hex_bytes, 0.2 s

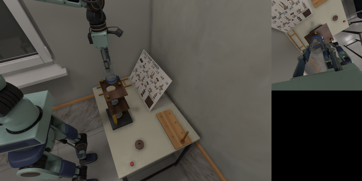R -155 411 545, 1 100 1, 14 1 -99, 52. Base. Camera 874, -3 74 67, 100 4 0

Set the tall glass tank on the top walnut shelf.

7788A58A38167FE75DB03800800800
